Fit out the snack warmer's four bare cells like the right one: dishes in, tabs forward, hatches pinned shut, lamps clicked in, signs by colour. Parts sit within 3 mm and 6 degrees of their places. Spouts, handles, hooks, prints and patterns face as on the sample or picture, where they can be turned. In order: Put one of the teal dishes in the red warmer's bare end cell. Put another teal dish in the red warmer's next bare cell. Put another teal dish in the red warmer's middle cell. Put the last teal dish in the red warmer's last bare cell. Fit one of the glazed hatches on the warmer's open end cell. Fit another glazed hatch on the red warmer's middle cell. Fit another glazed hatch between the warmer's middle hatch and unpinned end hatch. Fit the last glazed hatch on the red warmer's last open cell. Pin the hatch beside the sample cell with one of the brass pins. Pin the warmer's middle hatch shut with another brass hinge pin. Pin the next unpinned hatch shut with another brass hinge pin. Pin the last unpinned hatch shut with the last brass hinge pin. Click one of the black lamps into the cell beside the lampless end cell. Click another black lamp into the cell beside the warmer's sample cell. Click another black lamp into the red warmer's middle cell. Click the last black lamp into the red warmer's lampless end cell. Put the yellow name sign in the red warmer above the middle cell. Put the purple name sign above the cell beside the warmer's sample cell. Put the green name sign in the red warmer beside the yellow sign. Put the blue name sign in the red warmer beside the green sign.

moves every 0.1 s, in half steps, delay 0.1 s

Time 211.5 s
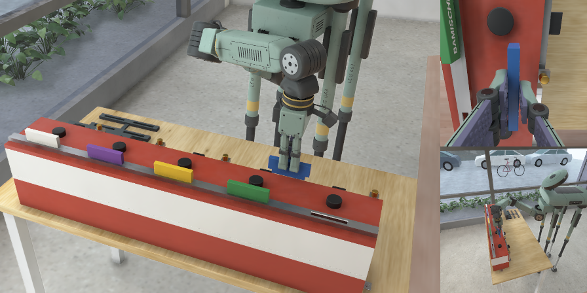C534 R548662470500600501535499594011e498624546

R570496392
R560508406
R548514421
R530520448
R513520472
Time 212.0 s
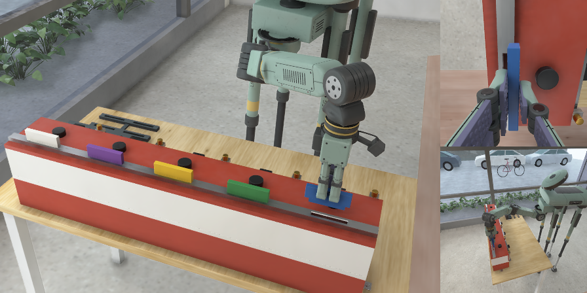C534 R564663446501600501536499593011e529629526

R501514487498500501500
hold
hold
hold
R498506501
R499514503498502501500
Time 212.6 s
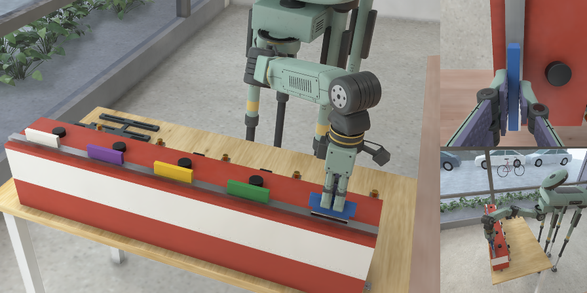C534 R565665444500600500536500593011e534631524

R501520502
R500518500
R500518500
R500516500
R500510500
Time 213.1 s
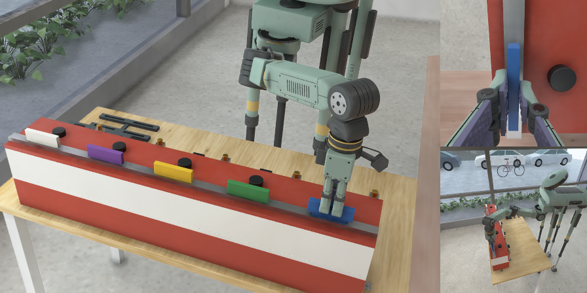C534 R565669444500600499537501593011e530632525

R500502500
hold
hold
R500500500500500500510
R500500500500500500509
hold
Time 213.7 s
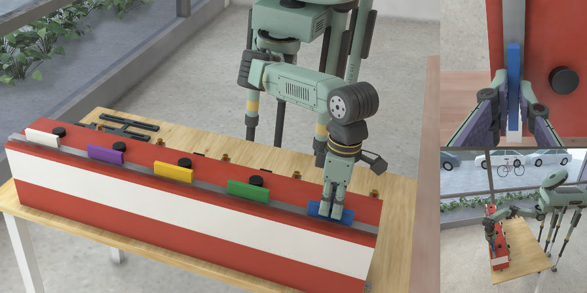C534 R565671444500600499537501593012e530632524

hold
R500494500500500500514
R500484500
R501470502
R502458506
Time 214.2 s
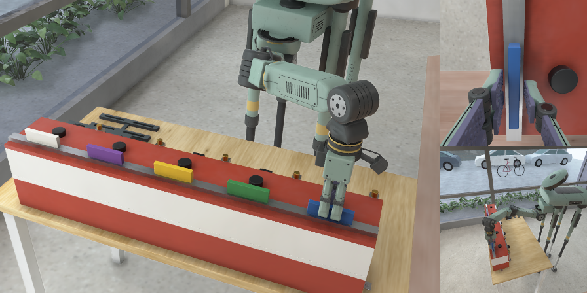C534 R565669444500600499537501593026e530632525

R510456525500500500540
R519460550500500500540
R529468575500500500540
R535476595500500500540
R537480598501500502540
